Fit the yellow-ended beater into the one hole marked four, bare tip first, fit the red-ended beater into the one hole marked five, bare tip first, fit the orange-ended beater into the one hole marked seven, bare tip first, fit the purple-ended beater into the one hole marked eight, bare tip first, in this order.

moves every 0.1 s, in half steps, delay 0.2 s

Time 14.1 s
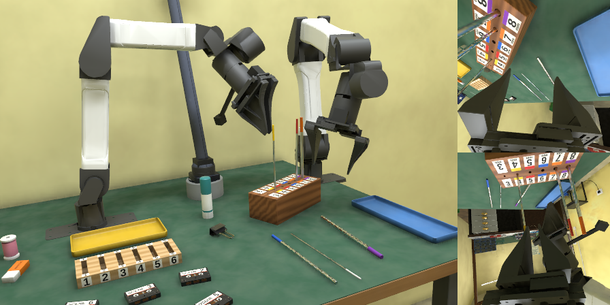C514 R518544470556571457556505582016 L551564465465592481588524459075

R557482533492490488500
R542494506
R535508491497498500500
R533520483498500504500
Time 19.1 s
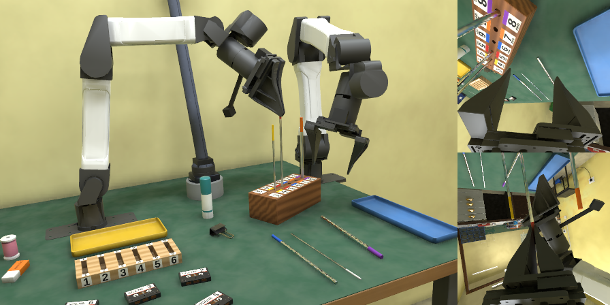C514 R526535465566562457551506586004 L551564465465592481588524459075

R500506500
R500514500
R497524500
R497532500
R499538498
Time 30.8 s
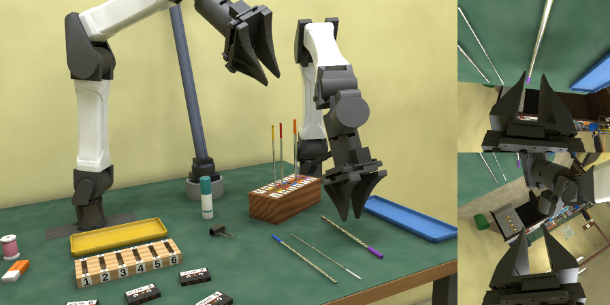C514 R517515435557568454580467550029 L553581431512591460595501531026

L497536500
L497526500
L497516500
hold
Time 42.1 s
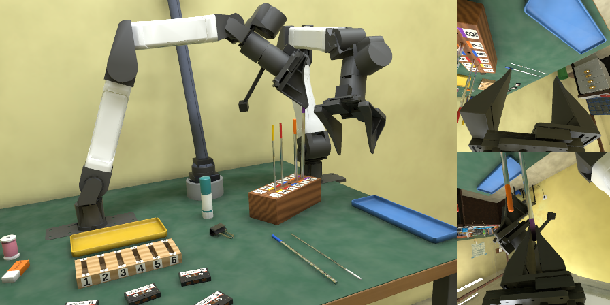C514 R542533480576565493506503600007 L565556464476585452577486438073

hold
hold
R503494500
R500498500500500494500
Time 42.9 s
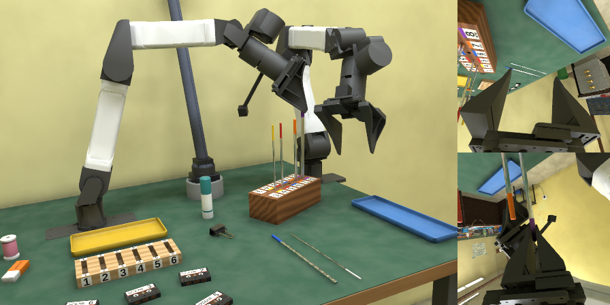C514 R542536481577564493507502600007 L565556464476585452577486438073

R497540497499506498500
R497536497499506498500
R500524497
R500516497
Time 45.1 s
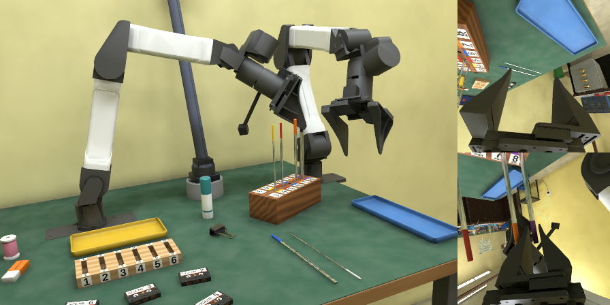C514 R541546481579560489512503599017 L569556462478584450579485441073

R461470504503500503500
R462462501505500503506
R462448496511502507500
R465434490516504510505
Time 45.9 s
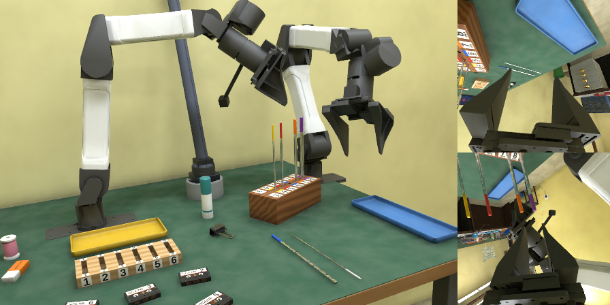C514 R529529480575566495513492599028 L569556462478584450579485441073

R490480495
R496494498504500502503
R498500501
hold
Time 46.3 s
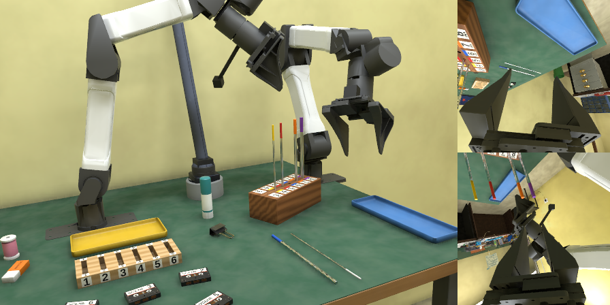C514 R527521478572570500515486598028 L569556462478584450579485441073

hold
hold
hold
hold
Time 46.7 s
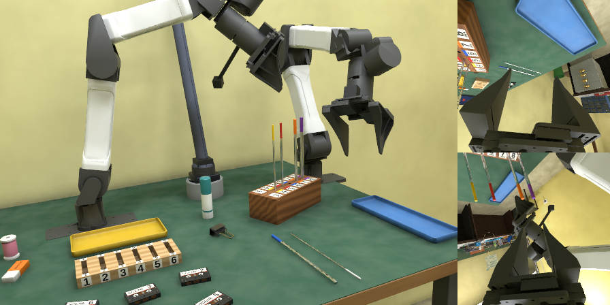C514 R527522478571570500515485598031 L569556462478584450579485441073

hold
hold
hold
hold
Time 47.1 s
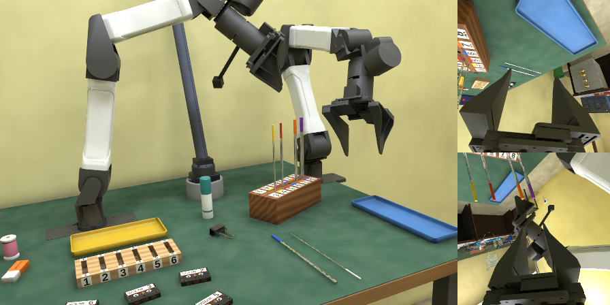C514 R527522478571570500515485598031 L569556462478584450579485441073

done
